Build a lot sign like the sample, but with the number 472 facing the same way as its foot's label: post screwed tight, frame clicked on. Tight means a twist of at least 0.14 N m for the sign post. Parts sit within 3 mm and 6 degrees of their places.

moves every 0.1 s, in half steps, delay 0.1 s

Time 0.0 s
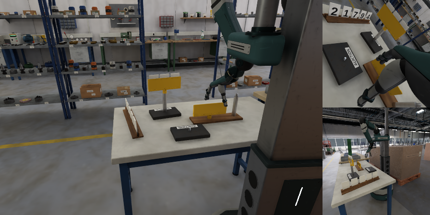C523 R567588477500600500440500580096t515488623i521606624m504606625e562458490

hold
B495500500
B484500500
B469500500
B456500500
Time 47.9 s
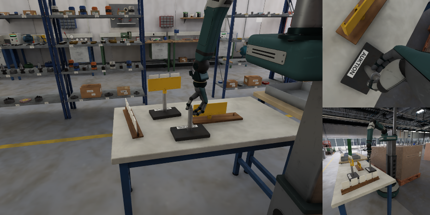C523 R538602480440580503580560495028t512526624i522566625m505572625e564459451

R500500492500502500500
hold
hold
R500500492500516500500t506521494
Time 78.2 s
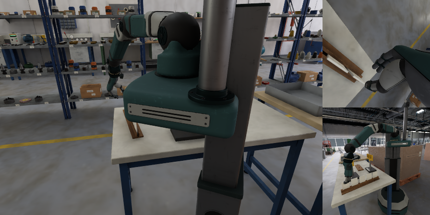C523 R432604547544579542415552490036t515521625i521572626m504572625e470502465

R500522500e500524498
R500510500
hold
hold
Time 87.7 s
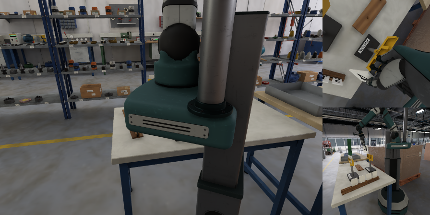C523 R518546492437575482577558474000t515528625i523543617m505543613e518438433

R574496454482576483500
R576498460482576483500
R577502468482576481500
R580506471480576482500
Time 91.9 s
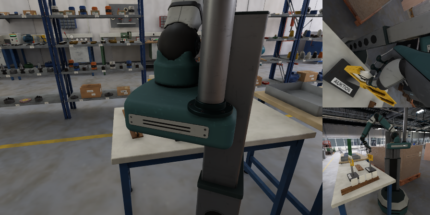C523 R554571479465592519509523403003t515524626i522542616m505541612e539450443

Rt505487500i499499499
Rt500488499m500498497
Rt497489499m500499498
Rt495489499m500500499
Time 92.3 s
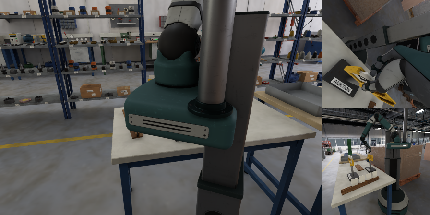C523 R554571479465592519509523403015t518510626i521541616m505540611e539450443

Rm500501500
Rt498495499m500502501
Rm500503502
Rm500501502
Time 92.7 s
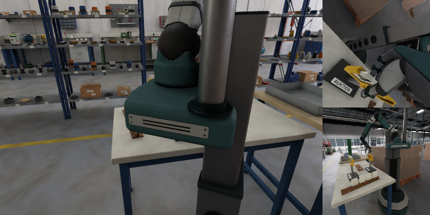C523 R554571479465592519509523403025t514501625i521541616m505542611e539450443

Rm500500501
Rt500501500i500499499m500499500
R500496500m500499499
R501480496i499499499
R499464494502498502500
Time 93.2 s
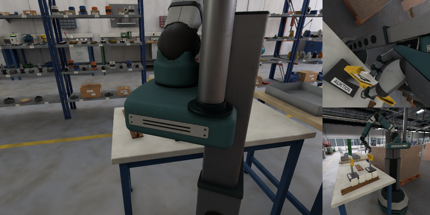C523 R554570479465592519509523403025t514501624i521541615m505542612e538449442

R485462499507482507500
R469470510513462512500t500502500
R451478522518444517500
R440484527520430520500
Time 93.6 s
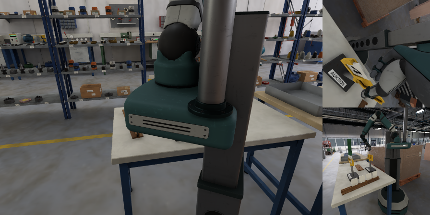C523 R547563481453587516532534411023t514503624i520540615m505542612e533445438

R436492527521424522500t500502501
R439498529521422522500
R442504528520422520500t500501500
R444510526520420520500
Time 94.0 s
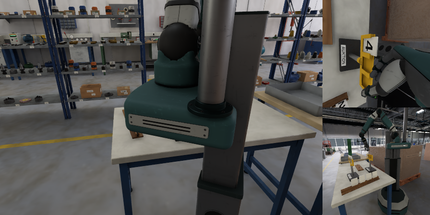C523 R530562488435576492570555455022t514505625i520540615m505542612e526444439

R446516523520418518500
R448520525518420519500
R450522525518420517500
R452526524517420515500
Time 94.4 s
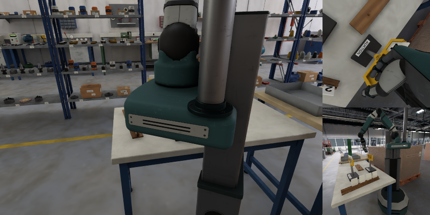C523 R518566492440570461573568510022t514504625i520540615m505542612e521446443

R451528522515418515500
R451532520515418513500
R449534521515418511500
R447536519515418511500
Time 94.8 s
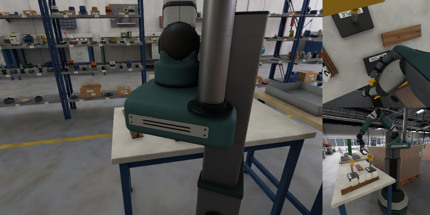C523 R509572495462571440549570552022t514504625i520540615m505542612e515450449

R447536519514418509500
R446536517514418507500
R444538516514418507500
R440540516513418505500
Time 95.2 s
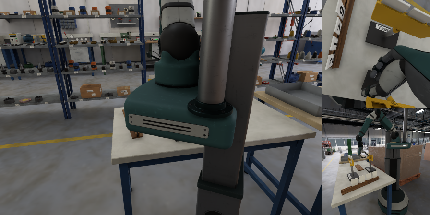C523 R497581499499576435503565576022t514504625i520540615m505542612e506455454

R436540515513418503500
R436540515513418503500
R433540514513416502500
R429540514513418502500
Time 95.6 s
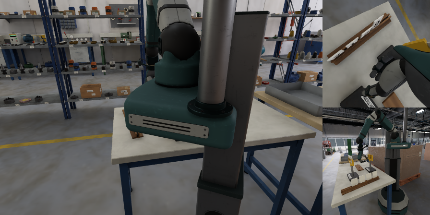C523 R483591504538582457448557564022t514504625i520540615m505542612e496461457

R426540515515418501500
R424540516514418499500
R418542517514416499500
R414540518516418499500
